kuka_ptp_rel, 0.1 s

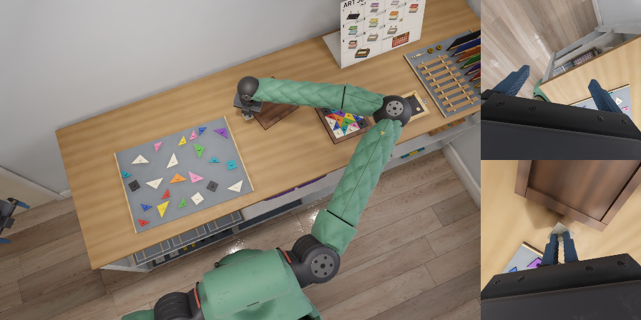R joints 118 53 -118 112 -77 79 -86, 715 -273 859, 0 0 -100, -64 -77 0, 11. L joints 132 87 -106 109 -79 114 -108, 559 632 1044, 0 0 -100, 74 -67 0, 110. Torso joints 461. Camera 102 7 2222, 30 -12 -95, -38 -92 -1

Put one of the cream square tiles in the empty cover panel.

R: PTP_REL {A1 -0.15, A2 0.66, A3 -0.15, A4 -2.31, A5 0.42, A6 0.59, A7 -4.35}
R: GRIP(0.0)
L: PTP_REL {A1 0.06, A2 -0.07, A3 0.05, A4 -0.09, A5 0.06, A6 0.10, A7 0.00}
SET_torso({t1 -1.4})
